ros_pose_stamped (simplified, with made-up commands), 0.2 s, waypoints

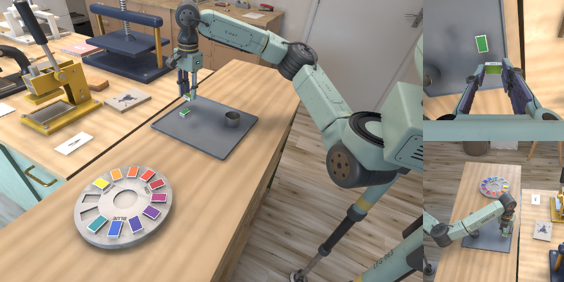R 772 -104 68, 0 0 -100, 97 -25 0, 33. Base. Camera 382 518 466, 32 -69 -64, -89 -46 5
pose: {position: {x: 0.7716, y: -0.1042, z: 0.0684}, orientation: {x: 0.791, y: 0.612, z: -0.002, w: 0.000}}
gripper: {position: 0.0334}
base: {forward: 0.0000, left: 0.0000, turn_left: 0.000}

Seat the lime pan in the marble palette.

pose: {position: {x: 0.7683, y: -0.0585, z: 0.0764}, orientation: {x: 0.769, y: 0.639, z: -0.002, w: 0.001}}
gripper: {position: 0.0306}
base: {forward: 0.0000, left: 0.0001, turn_left: 0.000}
